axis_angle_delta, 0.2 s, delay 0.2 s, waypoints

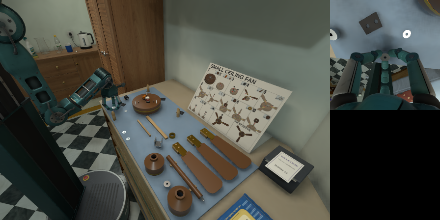R 267 242 35, 0 0 -100, 13 -99 0, 18, tips 0 -16 152, 15 9 152, -16 9 151. Base. Camera 536 -562 566, 4 81 -58, 100 -7 -2

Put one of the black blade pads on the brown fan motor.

position: -0.6 0.2 -1.2; rotation: 0.16 0.05 0.99 1.5; gripper: 0.4; thumb: 0.0 1.5 -0.8; index: -1.8 -1.2 -1.1; middle: 1.8 -1.2 -1.1
base: 0.0 0.0 0.1
